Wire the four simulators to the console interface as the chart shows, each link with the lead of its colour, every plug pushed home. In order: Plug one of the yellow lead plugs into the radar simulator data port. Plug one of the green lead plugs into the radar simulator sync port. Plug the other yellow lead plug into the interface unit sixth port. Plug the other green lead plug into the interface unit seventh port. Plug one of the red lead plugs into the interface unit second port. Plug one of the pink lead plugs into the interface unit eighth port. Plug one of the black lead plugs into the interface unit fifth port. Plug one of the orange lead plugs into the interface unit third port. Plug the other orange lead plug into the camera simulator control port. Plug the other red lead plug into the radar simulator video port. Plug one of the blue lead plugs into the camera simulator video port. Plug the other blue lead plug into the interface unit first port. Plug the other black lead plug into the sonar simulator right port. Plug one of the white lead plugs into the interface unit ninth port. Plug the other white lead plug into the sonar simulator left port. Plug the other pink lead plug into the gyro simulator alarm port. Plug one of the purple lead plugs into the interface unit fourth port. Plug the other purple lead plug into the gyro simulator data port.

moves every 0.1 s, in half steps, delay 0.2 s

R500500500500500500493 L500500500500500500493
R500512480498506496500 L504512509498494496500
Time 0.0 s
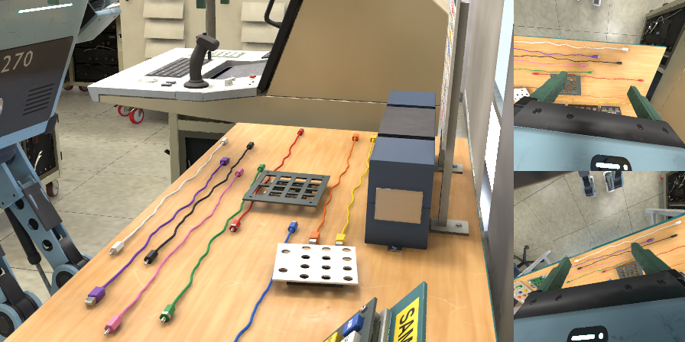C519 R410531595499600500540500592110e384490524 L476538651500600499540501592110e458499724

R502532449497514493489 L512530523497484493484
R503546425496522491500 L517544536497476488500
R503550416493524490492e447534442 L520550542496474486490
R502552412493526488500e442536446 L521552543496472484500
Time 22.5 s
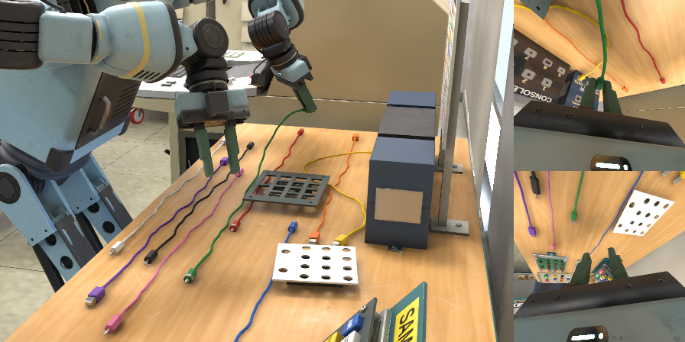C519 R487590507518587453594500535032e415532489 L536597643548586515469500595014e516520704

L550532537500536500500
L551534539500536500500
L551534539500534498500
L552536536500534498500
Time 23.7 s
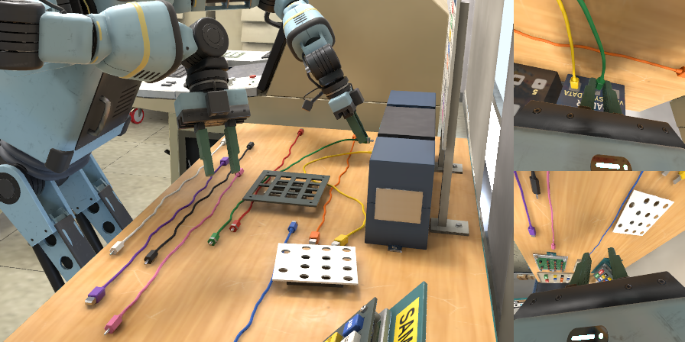C519 R487590507518587453594500535032e415532489 L570621657548587487526500597014e513535723

hold
hold
L500498500
hold
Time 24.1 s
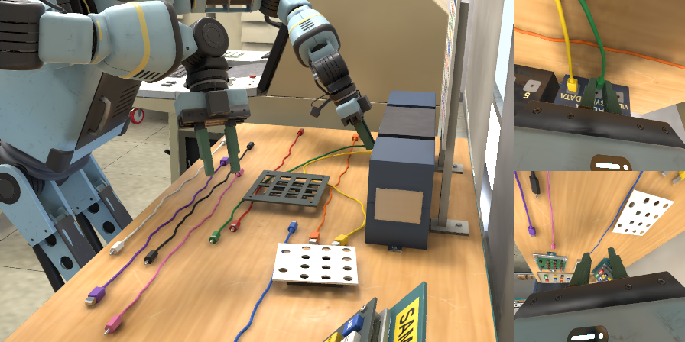C519 R487590507518587453594500535032e415532489 L573623657548586487526500597014e514537721

L504500499
L508500498500498500500
L510500498
L510500498
L510500498
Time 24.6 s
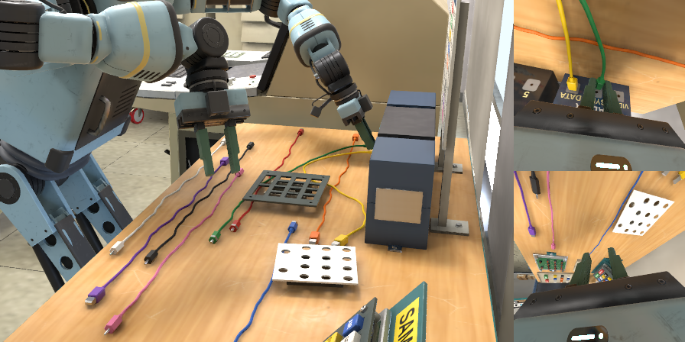C519 R487590507517587453594500535032e415532489 L574623657548587487525500597014e514537720

L510500498
L512500497
L514500497
L516500496
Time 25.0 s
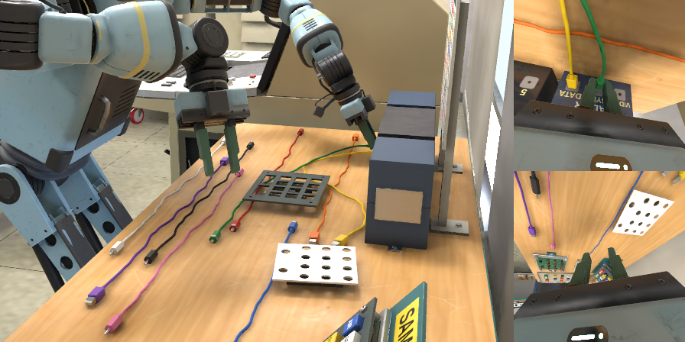C519 R487590507518587453594500535032e415532489 L576623656548587487525500597014e514537719

L517500496
L521500495
L527502493
L523500494
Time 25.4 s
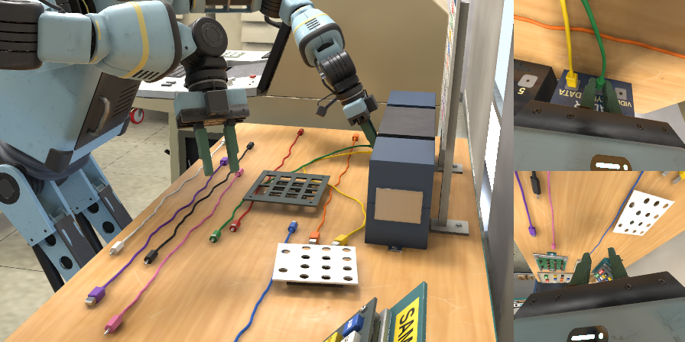C519 R487590507518587453594500535032e415532489 L577623656547587488525500597014e515537717

L523500494
L517500496
L506500499
L500500500
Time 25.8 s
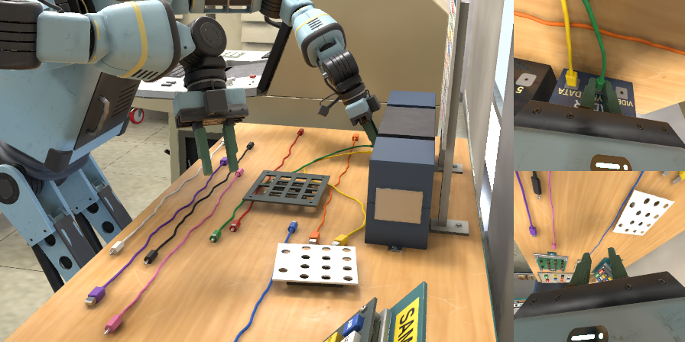C519 R487590507518587453594500535032e415532489 L577623656547588488525500597014e515537717

hold
L500500498500500498500
hold
hold
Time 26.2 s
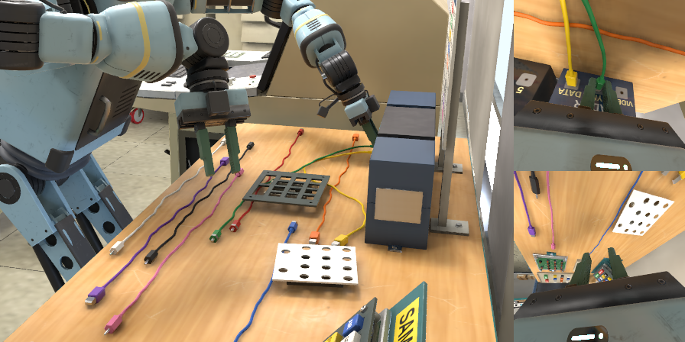C519 R487590507517587453594500535032e415532489 L577623656548587488525500597014e515538718

R520508514501508496500 L500500498500500500511
R545516530502516493500 L498496500500500500512
R565522546503524489500 L486482503
R577526553505528486500 L473464509
